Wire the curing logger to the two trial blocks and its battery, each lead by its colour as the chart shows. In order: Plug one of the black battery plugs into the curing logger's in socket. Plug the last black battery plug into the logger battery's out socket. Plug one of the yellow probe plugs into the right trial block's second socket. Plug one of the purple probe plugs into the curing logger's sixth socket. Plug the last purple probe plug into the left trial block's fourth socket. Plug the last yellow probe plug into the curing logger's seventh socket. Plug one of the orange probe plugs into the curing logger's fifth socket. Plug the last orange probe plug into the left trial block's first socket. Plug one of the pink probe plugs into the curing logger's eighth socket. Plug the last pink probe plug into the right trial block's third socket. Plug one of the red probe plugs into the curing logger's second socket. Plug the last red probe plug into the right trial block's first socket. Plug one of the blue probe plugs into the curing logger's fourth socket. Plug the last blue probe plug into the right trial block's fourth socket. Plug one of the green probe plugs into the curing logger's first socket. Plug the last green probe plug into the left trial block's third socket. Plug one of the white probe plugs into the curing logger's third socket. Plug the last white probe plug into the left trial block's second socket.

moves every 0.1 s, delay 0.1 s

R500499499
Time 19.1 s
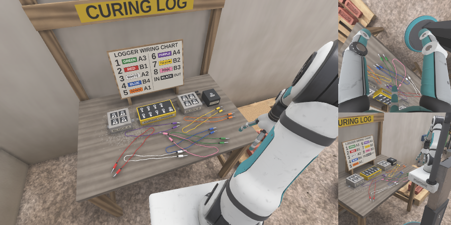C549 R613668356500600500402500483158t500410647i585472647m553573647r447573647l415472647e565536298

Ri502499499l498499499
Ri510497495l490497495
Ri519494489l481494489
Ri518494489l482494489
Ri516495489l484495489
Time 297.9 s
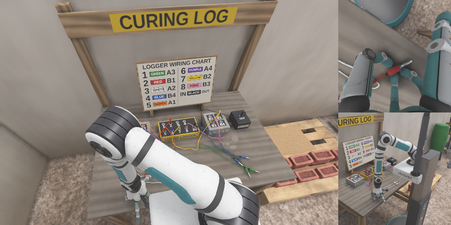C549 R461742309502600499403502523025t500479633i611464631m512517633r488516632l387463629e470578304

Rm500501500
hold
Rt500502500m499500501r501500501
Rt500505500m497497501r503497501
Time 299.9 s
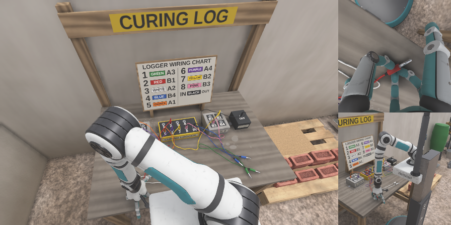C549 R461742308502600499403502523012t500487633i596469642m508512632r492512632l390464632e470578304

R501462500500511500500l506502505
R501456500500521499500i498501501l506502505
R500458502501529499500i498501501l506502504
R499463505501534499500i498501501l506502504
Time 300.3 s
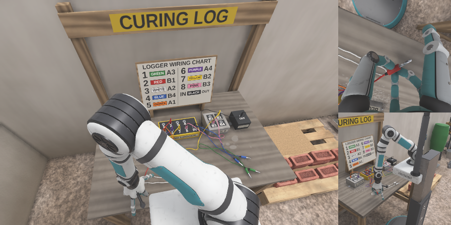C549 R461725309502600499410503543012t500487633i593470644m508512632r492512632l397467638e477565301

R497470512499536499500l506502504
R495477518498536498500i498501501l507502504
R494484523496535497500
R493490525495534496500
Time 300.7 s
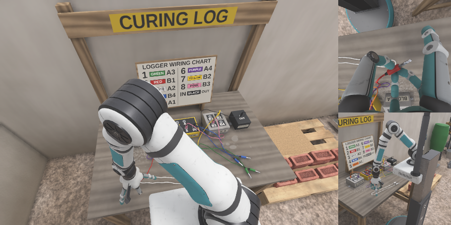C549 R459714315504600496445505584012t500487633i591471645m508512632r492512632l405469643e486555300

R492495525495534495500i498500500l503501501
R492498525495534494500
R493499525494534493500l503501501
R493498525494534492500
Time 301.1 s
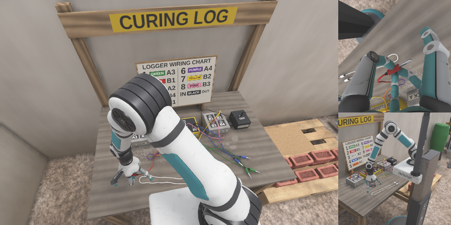C549 R455712324506599486489514598012t500487633i589471645m508512632r492512632l409470644e488558308

R493498525494533491500
R493499525494533490500
R493499525494533489500
R492499526494533487500
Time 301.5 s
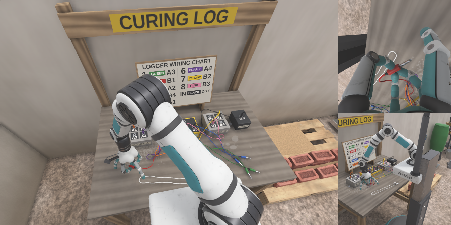C549 R452711337510595471547522586012t500487633i589471645m508512632r492512632l410471645e488565317

R492499528495532486500
R492500530495531485500
R491501532495529484500
R491503533495527485500
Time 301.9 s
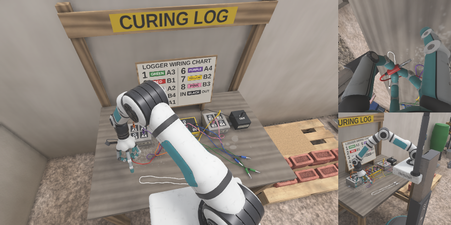C549 R448711347512590459581515557012t500487633i589471645m508512632r492512632l410471645e487576326

R492508533497521488500
R494512532498513492500
R496515526499506496500
R497517520
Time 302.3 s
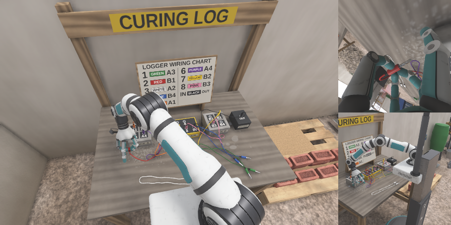C549 R444715363515585449596500527012t500487633i589471645m508512632r492512632l410471645e486595335

R498517512
R499515506501500501500
R499507506503500501500
R499498508505500502500
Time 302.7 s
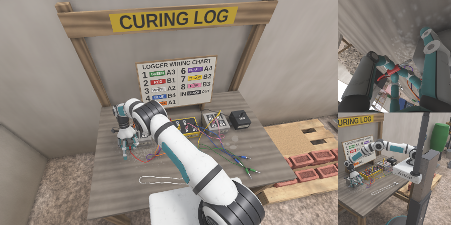C549 R443723368515585449596499526012t500487633i589471645m508512632r492512632l410471645e486607337

R499492508509500503500
R500490506513500503500
R499490506515500504500
R498492506516500505500
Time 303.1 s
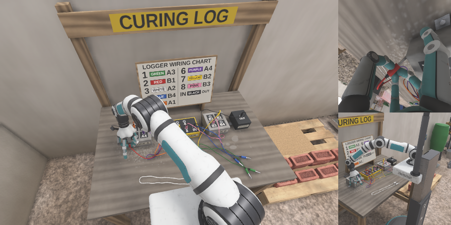C549 R442720372511592462597499526011t500487633i589471645m507512633r493512632l410471645e486599336

R499493506516500504500
R499493506515500504500
R500494505512500503500
R500494503509500503500t500506496m499499499r502495497
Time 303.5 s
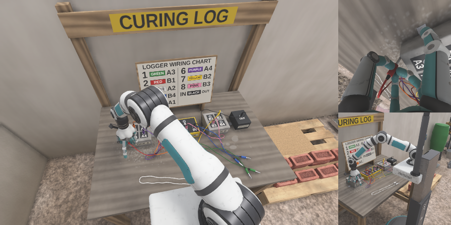C549 R441718376505599484597499526009t500487633i589471645m507509631r493512632l410471645e487586332

R500487501505500502500t500504496r501495497l501500501
R501477499
R503467498501498500500
R507461499500496499500
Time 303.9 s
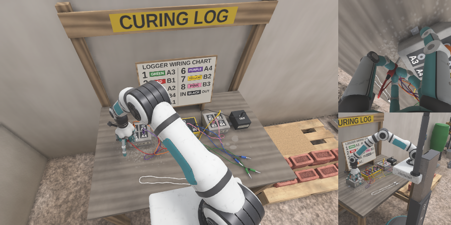C549 R441711377503600490597500526009t500487632i589471645m507508630r492512632l411471645e488579329

R522467506500494499500
R538479513500493499500
R548490517499493499500
R550496519499492499500
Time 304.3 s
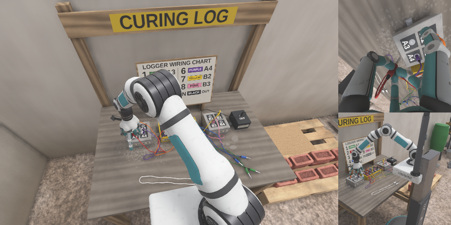C549 R452699381505600491594499535009t500487632i589471645m506508630r492512632l411471646e495568327

R551499519500491499500
R551499518500490499500
R551498518500490499500
R551499519500490499500
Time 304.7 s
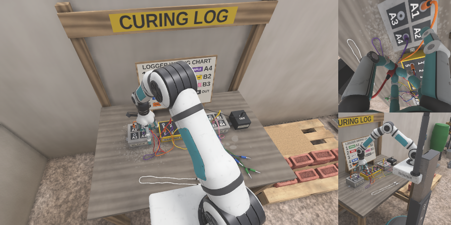C549 R474699389507599491588498548009t500487632i589471645m506509630r492512632l411471646e505565331

R550499519500489499500t500505497m499499499r503495497
R550499518500489499500
R551499518500489499500t500506496
R551499519499488499500t500505496
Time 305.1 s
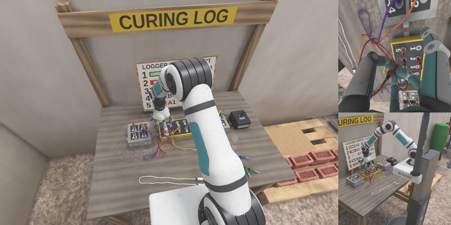C549 R495699397509599492579498561009t500488633i589471645m506509630r492512633l411471646e515564335

R550499519499488498500t500505497r503496497
R550499518500489498500
R551499518500489499500
R551499519499488499500
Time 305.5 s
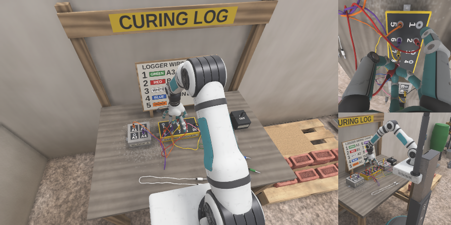C549 R517699406512599493567497574009t500488633i589471645m506509630r492512633l412471646e525565339

R551499519499489498500
R550499519499489498500
R550499518499489499500
R550499518499490499500
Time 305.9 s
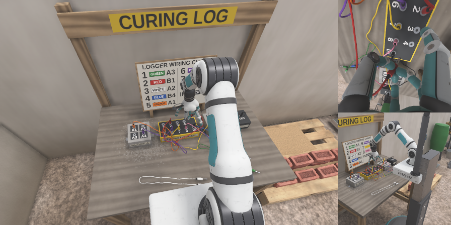C549 R539699414515599493553498585009t500488633i589471645m507509630r492512633l412471646e535568343

R550499519500491499500
R550499519500491499500
R551499518499492499500
R549500518499493498500
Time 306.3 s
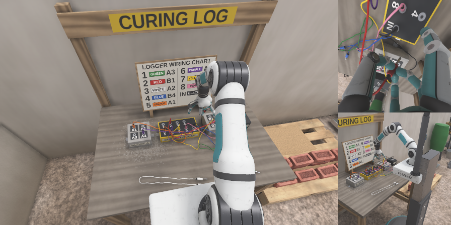C549 R561699423516599494541499591009t500488633i589471645m506509630r492512633l412471646e545573346

R544507516500493499500
R536516513500494499500
R521522507
R507522502500498499500
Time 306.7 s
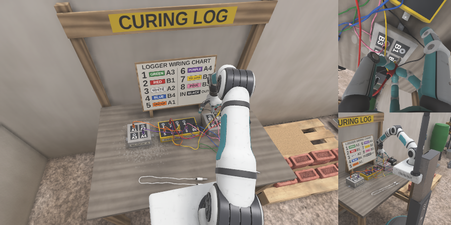C549 R578704429518598494532500595009t500488633i589471645m506509630r492512633l412471646e553582350

R501514499
R500506499
hold
hold
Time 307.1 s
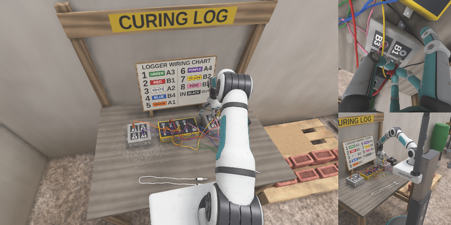C549 R579710430518598494531500595009t500488633i589471645m506509630r492512633l412471646e555587352

hold
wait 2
R499498498
hold
R499499498
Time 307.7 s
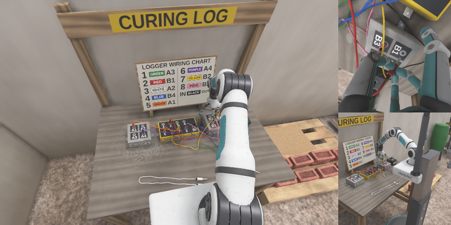C549 R579710429518598495531499595009t500488633i589471645m506509630r492512633l412471646e555587352

hold
hold
hold
R496506500
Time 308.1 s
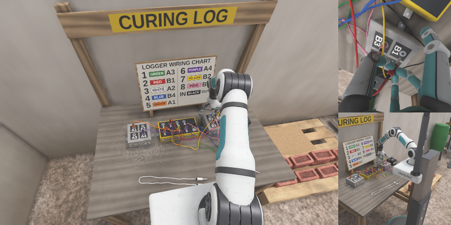C549 R579710429519598495531499595009t500488633i589471645m506509630r492512633l412471646e554587352

R492513501
R495513501
R500508502
R503505501
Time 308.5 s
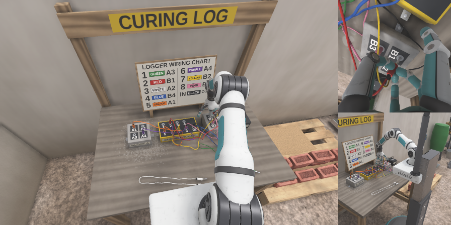C549 R577715430519598494531500595009t500488633i589471645m506509630r492512633l412471646e554590353

R503504501
R501502500501500501500
R497501500501500502500
R495502501501500503500t500506495m498498499r503494496l499500499
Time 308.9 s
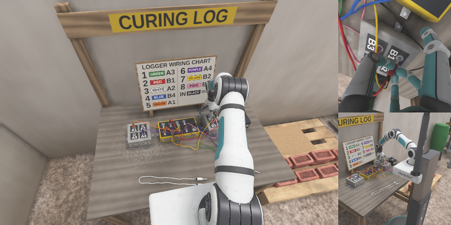C549 R577716431518598495531499595009t500488633i589471645m506509630r492512633l412471646e554592354

R493502502501500503500t500507495
R494503502501500503500m498498499r504493496
R495503502501500503500m498498498r504493495
R497502501
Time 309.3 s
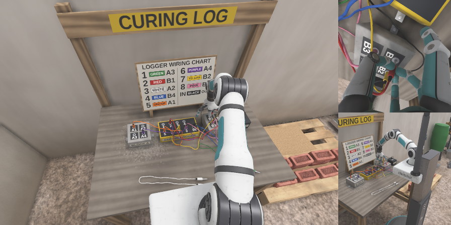C549 R575717432513599496531499595009t500488633i589471645m506508630r492513633l412471645e554593354

hold
R500500499
hold
hold
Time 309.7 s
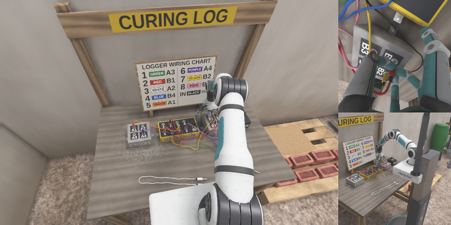C549 R574717433512599496531499595009t500488633i589471645m506508630r492513633l412471645e554594354

R500502499501499503500
R501504499502499504500t500510492i502500499m496495496r506489492l498500499
R501505499502500504500t500514489m495493494r508486489
R501504499501501504500i502500500m495493494
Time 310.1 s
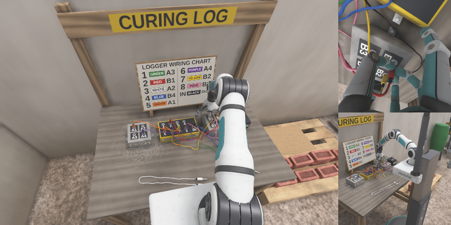C549 R574718433509600498531499595008t500488633i589471644m505507629r493513633l411471645e555594354

R502503498501500504500t500509492i506498497m497497497r505489492l493498497
R504499498t500498498i512496493m503506502r498497497l487496493
R506491497501500502500t500490502i517494489m506511505r494503501l483495489
R506484497501500503500t500490503m506511506r494504501l483495488
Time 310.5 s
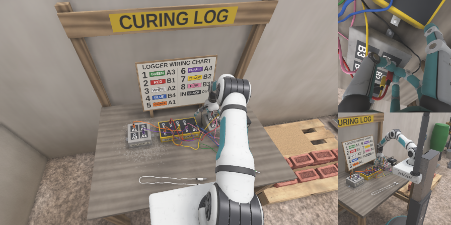C549 R574719432505600499531499595005t500490630i598468640m506505627r495512632l402468641e557594353

R504480497501500504500t500492503i510497492r495502501l485495487
R501482498501500503500t500497501i506498494r497501500l487496488
R500489498r499500500l490497490
Rt500501499
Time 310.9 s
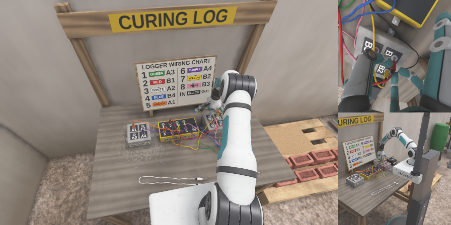C549 R574712432501600501531499595021t500480633i611464631m511514632r489515633l387463628e558588352

R501499499
Rt500502500m499499500r501499500l499500499
Rt500505500m497496500r503496500l502501502
Rl503501503
Rt500505500m497496500r503496500
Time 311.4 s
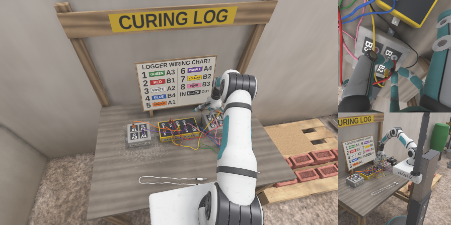C549 R575711432501600501531499595016t500484633i613463629m509512633r491513633l387463628e558587351

Rt500505500m497496500r503496500
Rt500501500m497496500r501500500
Rt500499500m497496500r500499499
Rt500499499m496495500
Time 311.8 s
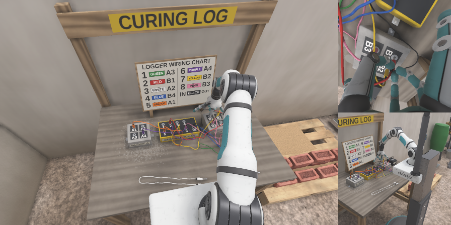C549 R575711432500600501531499595009t500487633i613463629m506508633r492512634l388463630e558587351

Rm496495502
Rm496495501
Rm499499499r501499499
Rt500506496i499500501m497496494r504496496l501501501
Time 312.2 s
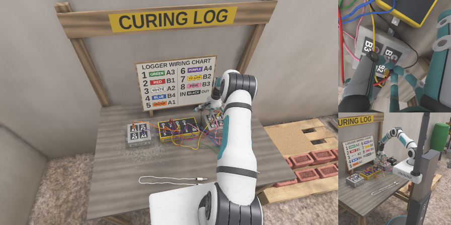C549 R575711432500600501531499595006t500486633i613463629m503504635r491511633l388463630e558587351

Rt500511492i497501503m494493490r507492492l506502505
Rt500513490i495502504m492490489r508490491
Rt500510492i494502505m493492491r506491492l506502505
R501503498t500511491i494502505m492491490r507489491l506502505
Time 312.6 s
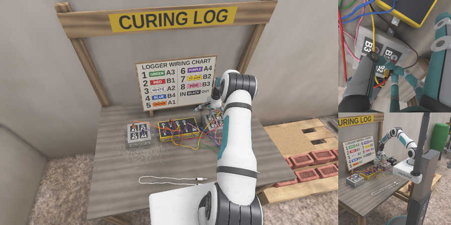C549 R575711432500600501531499595006t500487633i609465632m504504634r493512633l393465634e558588351

R501507498t500513489i494502505m492490489r508488490l506502504
R501509498t500512490i494502504m491490489r507488490l506502504
R502510497i494502504m491491491l506502504
R503512497t500510492i494502504l506502504
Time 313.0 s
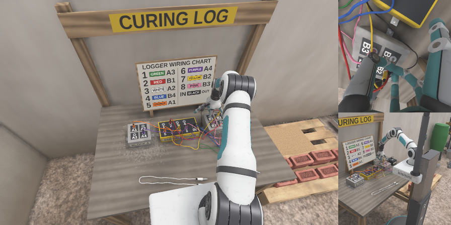C549 R574714433501600501531499595000t500491630i602467637m503501631r495508630l400467639e558589352

R503512497t500498503i512496491m499502504r498500503l486496489
R503512496t500502503m497500503r500498503
R504511496r501497502
Rt500500499m498501500r501494500
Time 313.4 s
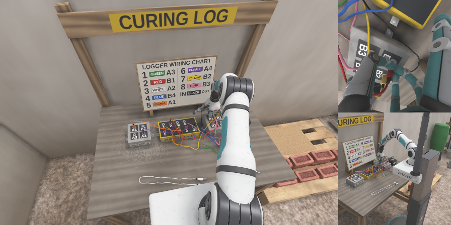C549 R574718432501600501531499595003t500489634i611464631m504502635r496511634l391465632e558592353

Rr502492500
Rt500500499r502491500
Rr503491499
R502503496r503490497
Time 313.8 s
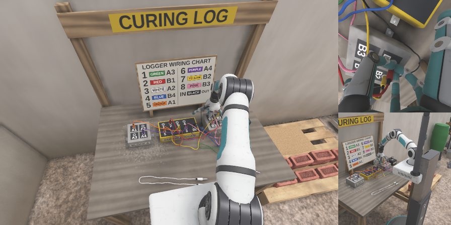C549 R574719433501600501531499595003t500488633i613463629m506501635r497509637l388464630e558593353

R502505496t500505497i499500501m494498497r503491494l500500501
R502506496t500510492i495502505m490494492r506486489l504501503
R503506496t500515488i494502505m487490488r508483484l506502505
Rt500514488i494502505m488491488r508482484l506502505
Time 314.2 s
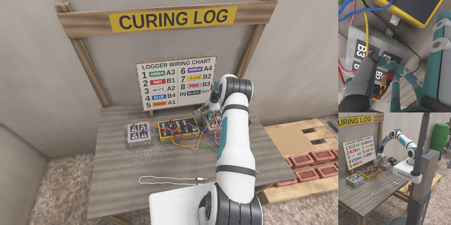C549 R574719433501600501531499595001t500489632i610464631m505500634r498509637l391464632e558593353

Ri494502505l506502505
Ri494502505r508483485l506502504
Ri494502505l506502504
R503506496i495502504l506502504
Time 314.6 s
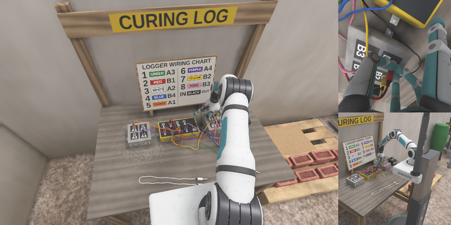C549 R574719433501600501531499595000t500489632i603467638m505499633r498508636l399467638e559593353

R503508496l506502504
R502509495i499500501l507502504
Rl507502504
R504503497l505502503
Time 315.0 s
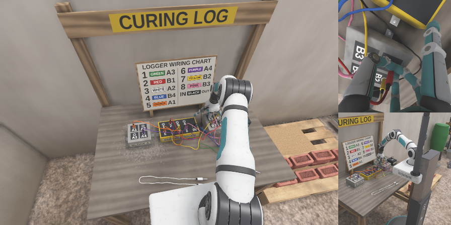C549 R574721432501600501531499595000t500490632i599468640m505499633r498507635l406469643e559595353

Rl505502502
Rl504502502
R502500497t500512490i503499498m491493491r506487488l501501500
R501498497t500504495i507498494m498502496r500495493l493499496
R501497497t500501499i512496490m499508499r497500496l488497493
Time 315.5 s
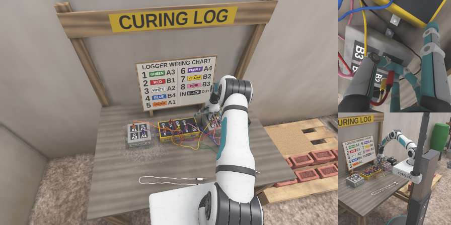C549 R574722432501600501531499595000t500490632i598468641m505498633r499507635l408469643e558595353

Rt500496501i511496491m503513500r493505498l486496491
Rt500492502m506513501r492506498l485496489
Rt500487501i507498494m506513501r491507498l485496487
Rt500488500m506511501r491510498l487496488
